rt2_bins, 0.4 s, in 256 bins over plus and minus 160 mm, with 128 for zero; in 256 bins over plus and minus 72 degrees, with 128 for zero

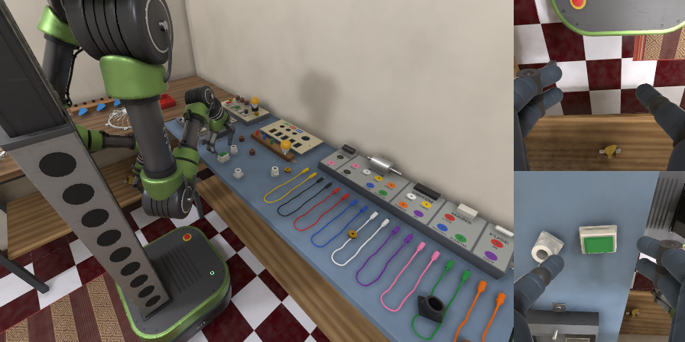R 361 -17 870, -2 1 -100, -99 -17 2, 68, tips 0 -43 145, 12 42 147, -12 43 147. L 93 230 625, 0 0 -100, -99 12 0, 69, tips 0 44 145, 12 -42 147, -12 -42 147. Base. Camera -30 -709 1413, 48 58 -65, 77 -64 0

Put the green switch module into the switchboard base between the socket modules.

0 128 128 127 128 128 128 117 128 128 128 128 128 128 128 128 128 128 128 128 128 128 128 113 128 128 128 128 128 128 128 128 128 128 128 128
